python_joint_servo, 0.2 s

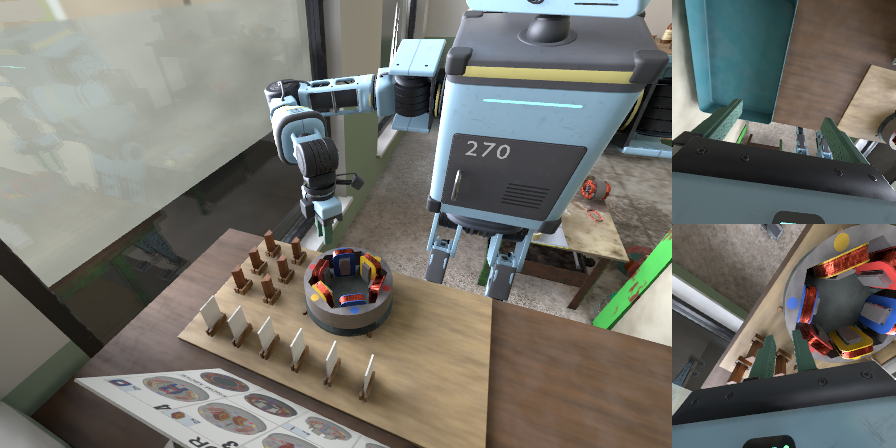R joints 82 80 -77 127 -97 87 -94, 337 -370 985, -1 0 -100, 63 78 0, 25. L joints 116 45 -77 70 -88 115 -154, 530 372 1228, 0 0 -100, 0 -100 0, 110. Torso joints 498. Base. Camera 840 -101 1474, -71 -33 -63, -39 92 -5
right.servo_j([1.428, 1.388, -1.341, 2.210, -1.692, 1.514, -1.641])
right.gripper.move(0.025)
left.servo_j([2.023, 0.793, -1.337, 1.225, -1.540, 2.004, -2.683])
left.gripper.move(0.110)
torso.move(0.498)
base.move(0.000, 0.000, 0.000)

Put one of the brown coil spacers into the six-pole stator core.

right.servo_j([1.409, 1.476, -1.334, 2.159, -1.675, 1.481, -2.081])
